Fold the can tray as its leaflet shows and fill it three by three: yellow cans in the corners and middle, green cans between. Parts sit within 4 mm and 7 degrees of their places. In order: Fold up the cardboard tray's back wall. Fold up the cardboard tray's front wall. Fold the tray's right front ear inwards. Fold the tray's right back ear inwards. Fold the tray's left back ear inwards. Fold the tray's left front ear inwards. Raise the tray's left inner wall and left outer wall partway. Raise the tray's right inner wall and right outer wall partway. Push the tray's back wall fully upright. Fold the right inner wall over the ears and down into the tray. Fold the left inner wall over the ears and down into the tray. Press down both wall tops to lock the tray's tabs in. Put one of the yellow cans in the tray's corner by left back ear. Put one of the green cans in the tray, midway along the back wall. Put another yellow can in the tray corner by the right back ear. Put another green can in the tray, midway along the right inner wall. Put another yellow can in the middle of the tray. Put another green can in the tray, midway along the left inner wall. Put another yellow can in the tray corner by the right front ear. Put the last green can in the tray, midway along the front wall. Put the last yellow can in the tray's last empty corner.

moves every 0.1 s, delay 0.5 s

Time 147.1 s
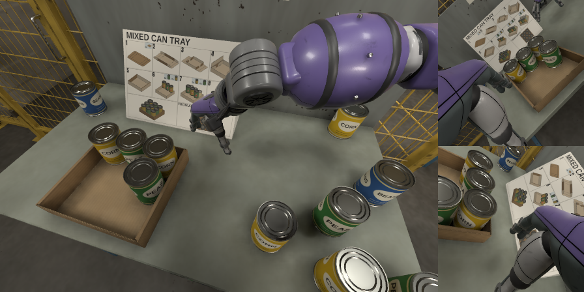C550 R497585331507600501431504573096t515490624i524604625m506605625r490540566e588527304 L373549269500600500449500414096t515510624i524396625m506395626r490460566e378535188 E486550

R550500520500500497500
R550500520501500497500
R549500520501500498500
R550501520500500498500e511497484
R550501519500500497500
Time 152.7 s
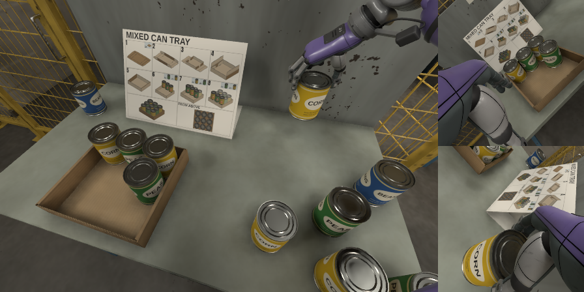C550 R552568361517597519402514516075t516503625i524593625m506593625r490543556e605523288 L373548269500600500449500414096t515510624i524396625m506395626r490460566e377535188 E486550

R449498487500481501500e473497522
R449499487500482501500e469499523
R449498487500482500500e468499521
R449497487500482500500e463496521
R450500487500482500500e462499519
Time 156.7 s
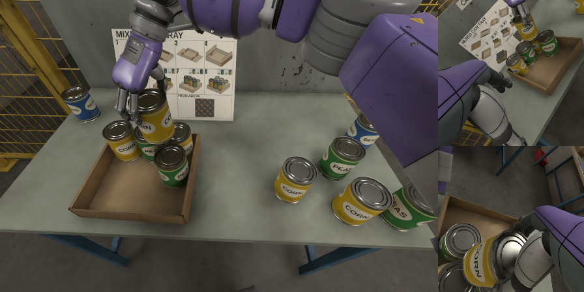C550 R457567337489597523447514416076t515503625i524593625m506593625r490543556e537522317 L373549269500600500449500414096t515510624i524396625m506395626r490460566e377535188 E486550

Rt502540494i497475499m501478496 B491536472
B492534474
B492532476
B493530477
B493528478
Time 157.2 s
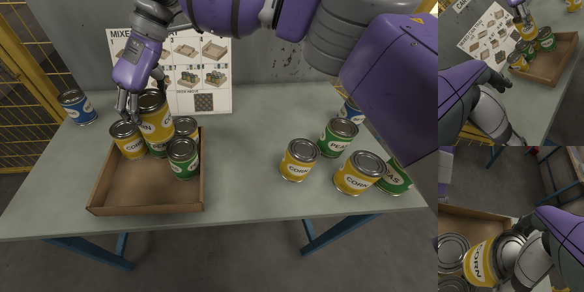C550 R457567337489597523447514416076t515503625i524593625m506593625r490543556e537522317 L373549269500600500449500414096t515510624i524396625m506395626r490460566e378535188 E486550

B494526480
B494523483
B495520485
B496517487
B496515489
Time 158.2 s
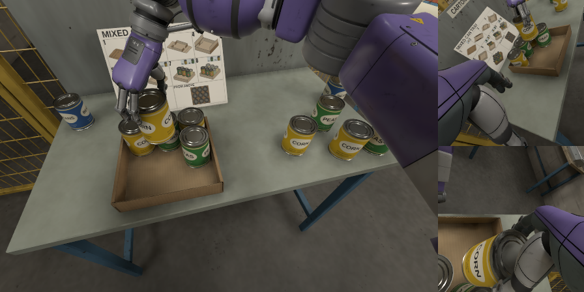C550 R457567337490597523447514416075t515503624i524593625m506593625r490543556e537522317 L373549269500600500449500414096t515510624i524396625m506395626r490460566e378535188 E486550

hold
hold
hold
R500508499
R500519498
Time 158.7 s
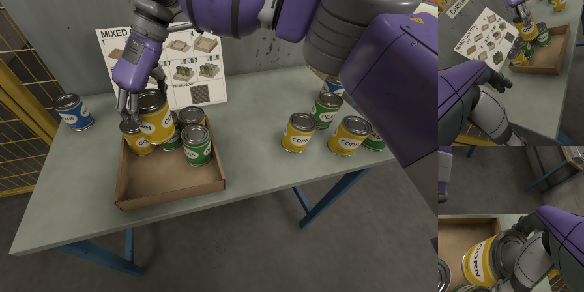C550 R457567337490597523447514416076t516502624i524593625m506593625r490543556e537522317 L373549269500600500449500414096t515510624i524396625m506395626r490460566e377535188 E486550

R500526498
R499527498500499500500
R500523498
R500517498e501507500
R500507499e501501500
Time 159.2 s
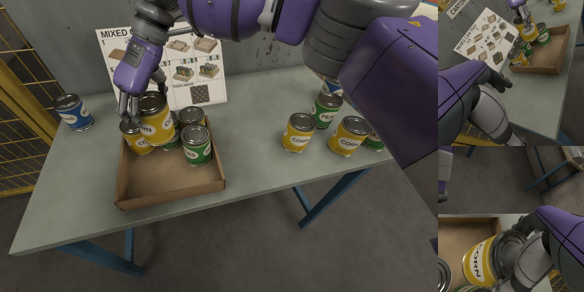C550 R457571337490597523447514416076t516502624i524593625m506593625r490543556e537524317 L373549269500600500449500414096t515510624i524396625m506395626r490460566e378535188 E486550

R500501499e500499500
hold
hold
R502504502
R504511504
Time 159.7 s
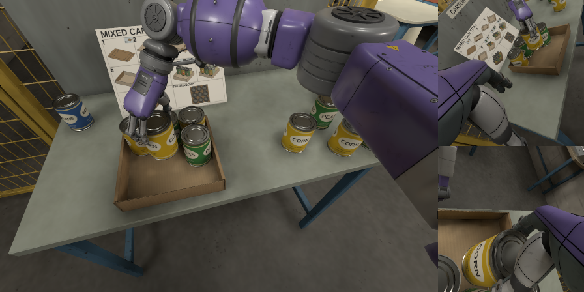C550 R457583336490597522448514416076t516502624i524593625m506593625r490543556e537530317 L373549269500600500449500414096t515510624i524396625m506395626r490460566e378535188 E486550

R504517503
R502520501
R502522502
R502522503
R502518502e497508500
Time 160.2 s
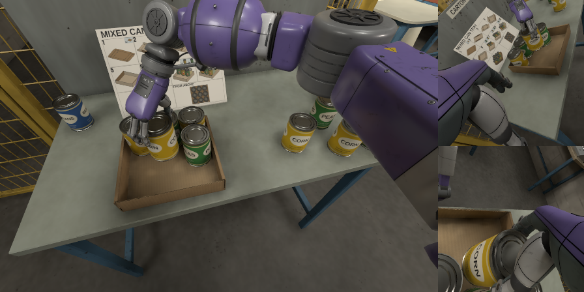C550 R457586337489597522448514416076t516502624i524593625m506593625r490543556e538531317 L373549269500600500449500414096t515510624i524396625m506395626r490460566e378535188 E486550

R501514500e499505499
R500510499e499504499
R500506499e499503500
R500501500e500501500
hold
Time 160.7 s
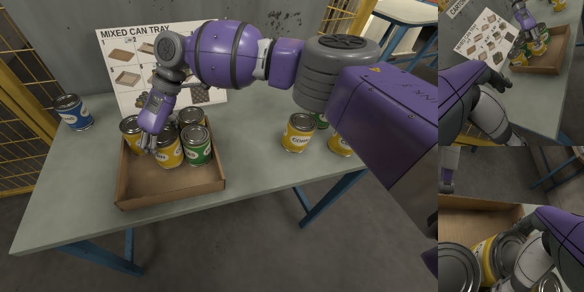C550 R459598338490597522448514416076t516502624i524593625m506593625r490543556e537538317 L373549269500600500449500414096t515510624i524396625m506395626r490460566e378535188 E486550

hold
R500502500t500521500i498487501m500489499
R500501500t500501500i500500501m500499500
R500499499t500499500i500501500m500501500
R500496500t500499500i500501500m500502500
R500485500i500502499m500502500
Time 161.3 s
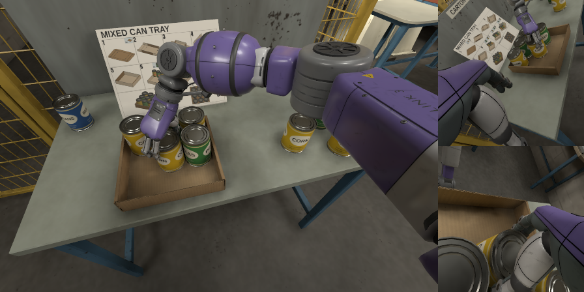C550 R458601339489597522448513416076t516501624i524593625m506593625r490543556e537540317 L373549269500600500449500414096t515510624i524396625m506395626r490460566e378535188 E486550

R502473500501501500500t500499500i500503500m500503500
R513466504500506500500t500492500i500504501m500508500r500499504e519479503
R526465510500512500500t499490499i500508499m500509500r500499505e533478502
R539478514500518501500t499494499i500505499m500506500r500499505e546485499
R548492517500522502500r500499505e554493494
R551499518500524502500r500499505e555497490
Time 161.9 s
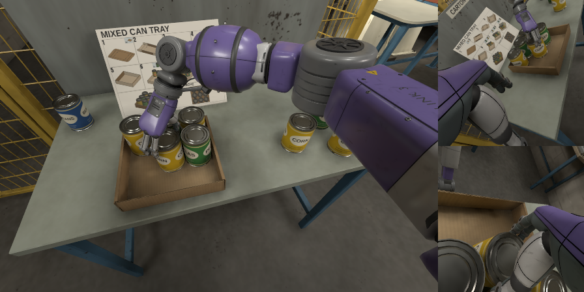C550 R459595338489597523447514416082t516499624i524597625m506596625r490543556e538537317 L373549269500600500449500414096t515510624i524396625m506395626r490460566e378535188 E486550

R551500518500526502500i499500500r500499504e552497486
R551501517500527501500e549497483
R551500518501527502500e545496481
R551501518501527502500
R550499518501527502500
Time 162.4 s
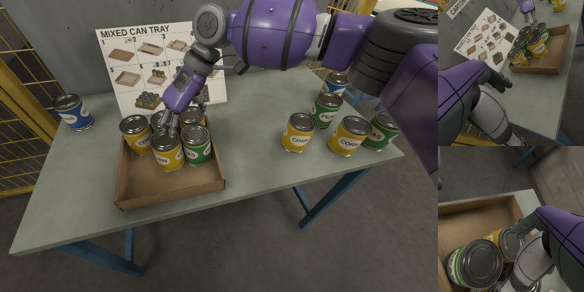C550 R480585346496596526421513439096t515490623i524604625m506604625r490541564e563529315 L373549269500600500449500414096t515510624i524396625m506395626r490460566e377535188 E486550

R550500518500528502500
R550500518500528501500e528496479
R549500518500528501500e524495480
R550499519501528502500e523498479
R551500518501527502500e520500480
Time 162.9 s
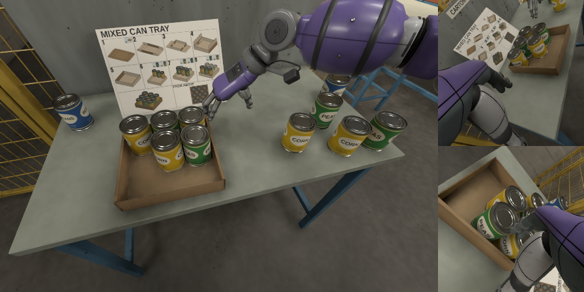C550 R509585356506596527401510487096t515490623i523604625m506604625r490540566e587528305 L373549269500600500449500414096t515510624i524396625m506395626r490460566e377535188 E486550

R552499519501527501500
R552500519501527501500
R552501519501526501500
R551500519501525501500
R552500519501525502500
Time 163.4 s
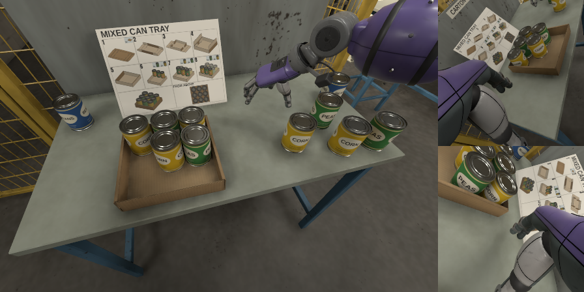C550 R537585366515597521408506539096t515490623i523604625m506604625r490540566e601527294 L373549269500600500449500414096t515510624i524396625m506395626r490460566e378535188 E486550

R552500519501525502500
R552500519500525501500e500497500
R552500519500525501500
R551499520501526501500
R550500519501525501500
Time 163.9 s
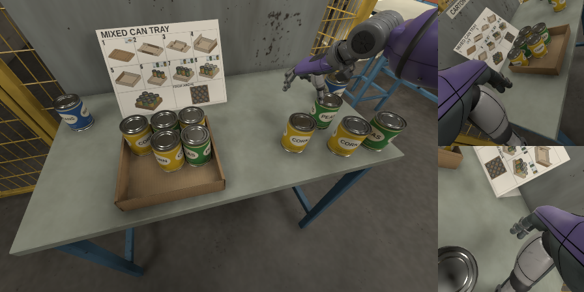C550 R566585376521597513438503578096t515490623i523604625m506604625r490540566e606529287 L373549269500600500449500414096t515510624i524396625m506395626r490460566e378535188 E486550

R549500518501525501500
R539500515501520500500
R528500511501514500500
R515500506500508500500
hold
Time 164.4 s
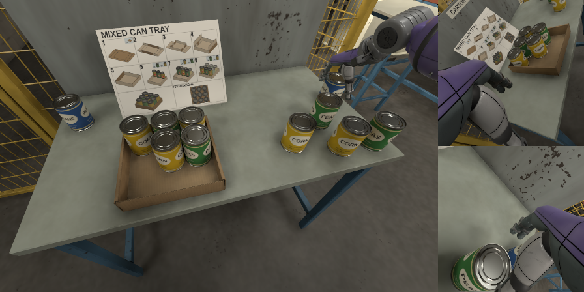C550 R594585387521598503481501598096t515490623i523604625m506604625r490540566e604529289 L373549269500600500449500414096t515510624i524396625m506395626r490460566e378535188 E486550

hold
hold
B500502500
B499508501
R499499500 B498517501
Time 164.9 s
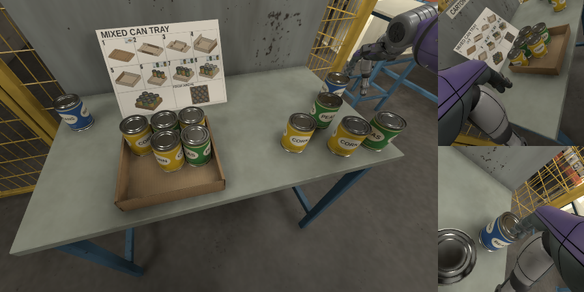C550 R607585391520598499504501600096t515490623i523604625m506604625r490540566e601529294 L373549269500600500449500414096t515510624i524396625m506395626r490460566e378535188 E486550

B497524502
B497527502
B497527502
B498522501
B498515501
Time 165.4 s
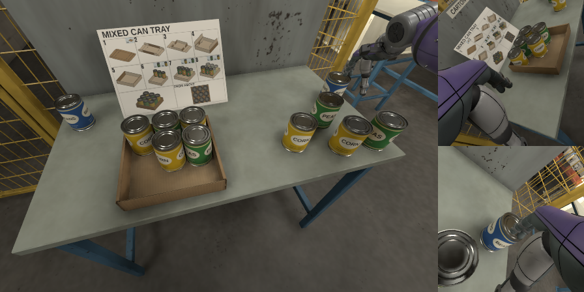C550 R607586391520598499504501600096t515490623i523604625m506604625r490540566e600529293 L373549269500600500449500414096t515510624i524396625m506395626r490460566e377535188 E486550

hold
hold
hold
hold
hold
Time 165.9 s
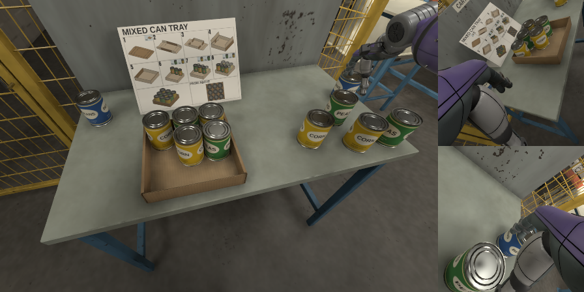C550 R607585391521598499504500600096t515490623i523604625m506604625r490540566e601529294 L373549269500600500449500414096t515510624i524396625m506395626r490460566e378535188 E486550

hold
hold
hold
R499509501
R497516501
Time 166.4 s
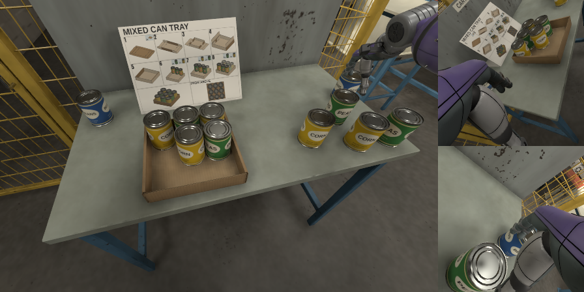C550 R607585391521598499504500600096t515490623i523604625m506604625r490540566e601529294 L373549269500600500449500414096t515510624i524396625m506395626r490460566e378535188 E486550

R498512500
R499504500
hold
hold
R500513500
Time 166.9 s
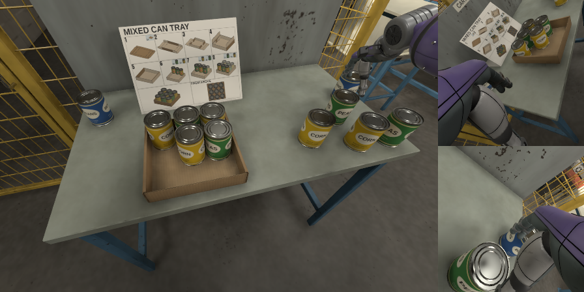C550 R606589391521598499504501600096t515490623i523604625m506604625r490540566e600531294 L373549269500600500449500414096t515510624i524396625m506395626r490460566e378535188 E486550

R500526500
R500528500
R501521500
R500511500
hold
R500500500
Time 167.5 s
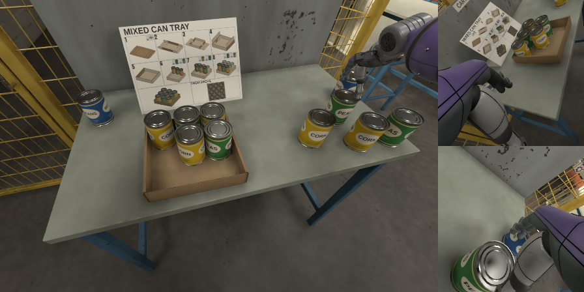C550 R606594391521598499504501600096t515490623i523604625m506604625r490540566e599533295 L373549269500600500449500414096t515510624i524396625m506395626r490460566e378535188 E486550

hold
Rt500506501i500495501m500498500
Rt500512501i500490501m500492500
Rt500514501i500487500m500488500
Rt500512500i500490500m500488500
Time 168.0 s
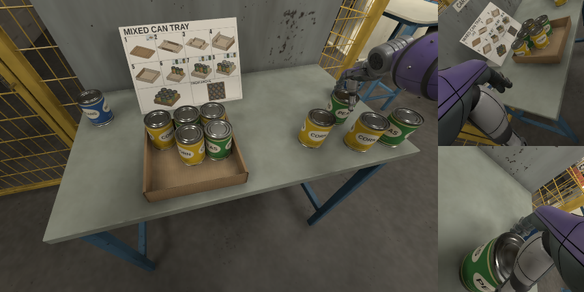C550 R606601391521598499504500600096t515490623i523604625m506604625r490540566e598535296 L373549269500600500449500414096t515510624i524396625m506395626r490460566e378535188 E486550

Rt500498500i500499500m500488500
Rt500508501i500497501m500497500
Rt501526500i500489501m500491500r500500497
Rt502543496i499482500m500485498
Rt502545493i499479499m500481497r500500497
R500498501r500500497
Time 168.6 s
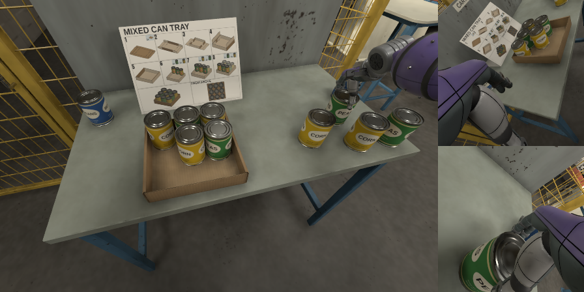C550 R606601391521598499504500600079t515498624i523592626m506592626r490540566e598536295 L373549269500600500449500414096t515510624i524396625m506395626r490460566e377535188 E486550

R499494501500499500500
R495484501501498500500r500500497
R489473501501496500500i498478499r500501497
R476465502500490500500
R463463505500485500500m500480497r500501497e499486502
R456463506500482500500e496486505
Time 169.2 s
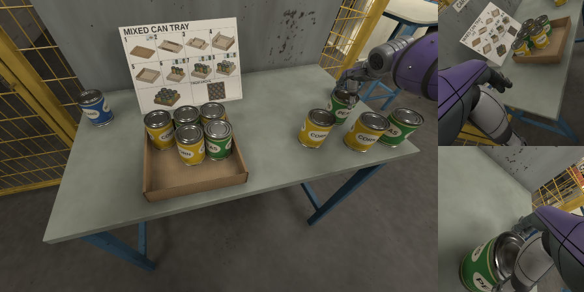C550 R606601391521598499504501600075t515503625i524592626m506593626r490540562e598535295 L373549269500600500449500414096t515510624i524396625m506395626r490460566e377535188 E486550

R455465506500482500500e493488507
R455466505500482500500r500501499e491490509
R456467505500482500500t503541494e489490510
R455467505500481500500e486490512
R455466504500481501500e484489513
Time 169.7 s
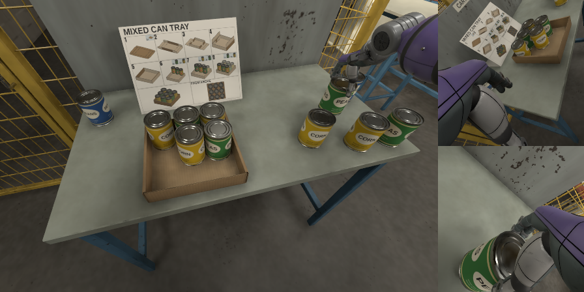C550 R594586393521598503486500599075t515503625i524592626m506593625r490542557e599529295 L373549269500600500449500414096t515510624i524396625m506395626r490460566e377535188 E486550

R455470502500481501500e483490513
R452472500500480500500e481491513
R451477496500479500500e482493512
R449481493500478500500e482494511
R450487489500478500500e484497509
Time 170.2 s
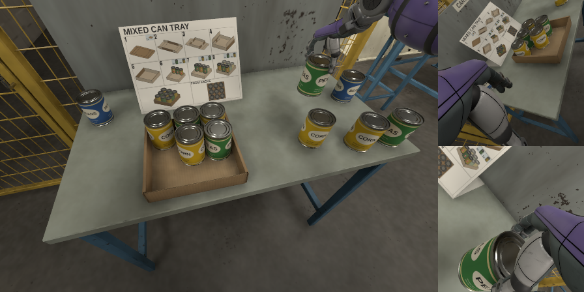C550 R570569396519598510453500588075t516503625i524592626m506593625r490543556e593524301 L373549269500600500449500414096t515510624i524396625m506395626r490460566e377535188 E486550

R448489486500476501500e483498509
R450496484499475500500e481501510
R449497483500475500500e480502510
R449499481500474500500e477502511
R450497481500474501500e474501511
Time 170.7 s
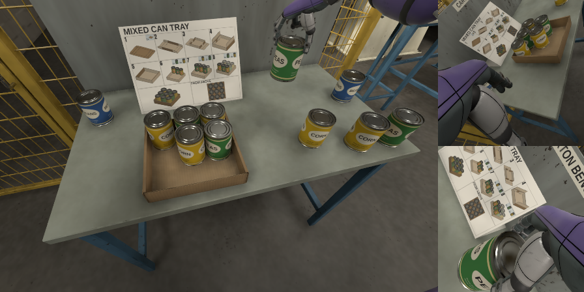C550 R543557395514598516422500563075t516503625i524592626m506593625r490543556e583520307 L373549269500600500449500414096t515510624i524396625m506395626r490460566e378535188 E486550

R449498481499474501500e468501511
R450499482499475500500e464501510
R450498482500475500500e460500510
R449499481500474500500e455500508
R449497479500474500500t501541493e451498505
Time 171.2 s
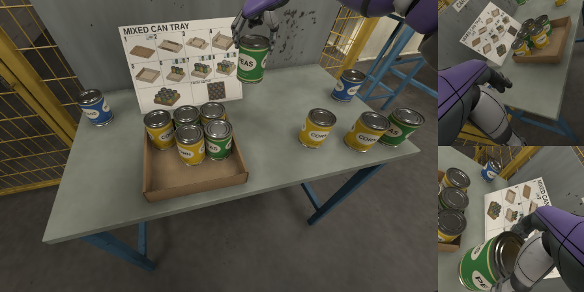C550 R515555386504598521402500519075t516503625i524592626m506593625r490543556e571521312 L373549269500600500449500414096t515510624i524396625m506395626r490460566e377535188 E486550

R451497477500475500500e451497501
R455499472500477500500e460497499
R458499467500478500500e467498498
R463497462500478500500e476500497
R467497458500479500500e485501497
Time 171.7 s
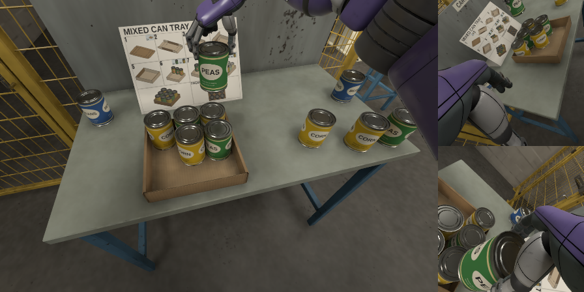C550 R486555376494598520404500470075t516503625i524592626m506593625r490543556e548522317 L373549269500600500449500414096t515510624i524396625m506395626r490460566e377535188 E486550

R472499455500481500500e492503499
R476503455500483500500e496505500
R482517462500486500500e499512501
R487533470499490500500e501520501
R494543485499495500500e503524501
